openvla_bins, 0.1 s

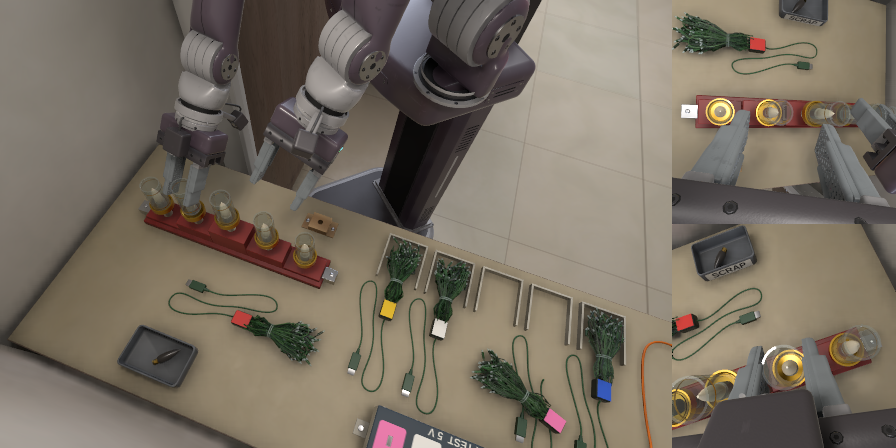R -260 -53 647, -36 84 42, -86 -46 19, 33. L -85 -55 569, -48 65 59, -83 -56 -5, 60. Base. Camera 707, 6 -47 -88

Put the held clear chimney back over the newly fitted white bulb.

127 129 130 128 128 128 79 128 128 128 128 128 128 162 128 128 128
